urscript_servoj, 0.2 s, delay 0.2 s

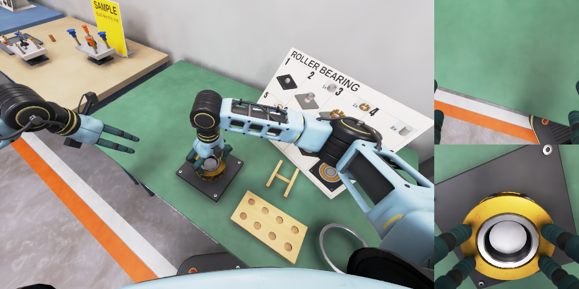R joints 68 19 -78 100 70 -98 138, 416 -9 56, 1 0 -100, 49 -87 0, 64, tips 19 -40 123, 19 40 123, -19 40 123, -19 -40 123. L joints 63 78 -63 122 -102 70 -71, 478 279 130, 39 -17 -90, -41 -91 0, 112, tips 18 75 126, 19 -75 126, -19 -75 126, -19 74 126. Torso joints 708. Base. Camera 123 -5 540, 60 -6 -80, -9 -100 0
servoj([1.1934, 0.3335, -1.3536, 1.7389, 1.2272, -1.7039, 2.4027]) # right
rq_move(109) # right
set_thumb([0.019, -0.040, 0.123]) # right
set_index([0.019, 0.040, 0.123]) # right
set_middle([-0.019, 0.040, 0.123]) # right
set_ring([-0.019, -0.040, 0.123]) # right
servoj([1.1036, 1.3627, -1.0920, 2.1218, -1.7795, 1.2196, -1.2330]) # left
rq_move(0) # left
set_thumb([0.018, 0.075, 0.126]) # left
set_index([0.019, -0.075, 0.126]) # left
set_middle([-0.019, -0.075, 0.126]) # left
set_ring([-0.019, 0.074, 0.126]) # left
set_torso([0.708])
set_base([0.000, 0.000, 0.0000])

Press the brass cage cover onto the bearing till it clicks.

servoj([1.1959, 0.3263, -1.3544, 1.7297, 1.2334, -1.7125, 2.4018]) # right
rq_move(108) # right
set_thumb([0.019, -0.040, 0.125]) # right
set_index([0.019, 0.039, 0.124]) # right
set_middle([-0.019, 0.039, 0.125]) # right
set_ring([-0.019, -0.041, 0.125]) # right
servoj([1.1070, 1.3588, -1.0903, 2.1169, -1.7765, 1.2248, -1.2351]) # left
set_ring([-0.019, 0.075, 0.126]) # left
set_torso([0.707])
set_base([0.000, 0.000, 0.0003])
